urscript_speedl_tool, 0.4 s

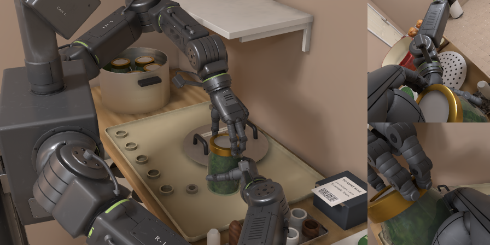R 68 641 937, -77 27 58, 60 0 80, 76, tips 13 -9 103, 17 83 106, 4 76 106, -11 78 102, -23 78 91. L 75 568 929, 0 100 1, -52 -1 86, 67, tips 13 1 105, 20 -79 106, 5 -79 106, -9 -36 47, -18 -35 42. Base. Camera 832, -2 49 87, 100 3 0

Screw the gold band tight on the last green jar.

speedl(in_tool([0.000, -0.008, -0.002, 0.91, 0.00, -0.23]), a=5) # right
rq_move(63) # right
set_thumb([-0.003, 0.000, 0.001]) # right
set_index([0.000, 0.003, 0.000]) # right
set_middle([0.000, 0.000, 0.000]) # right
set_ring([0.000, 0.000, 0.000]) # right
set_little([0.000, 0.000, 0.000]) # right
speedl(in_tool([0.001, 0.003, 0.002, 0.01, 0.01, 1.30]), a=5) # left
rq_move(88) # left
set_thumb([-0.003, 0.001, -0.001]) # left
set_index([-0.001, 0.004, -0.002]) # left
set_middle([0.000, 0.000, 0.000]) # left
set_ring([0.000, 0.000, 0.000]) # left
set_little([0.000, 0.000, 0.000]) # left
set_base([0.000, 0.000, 0.000])
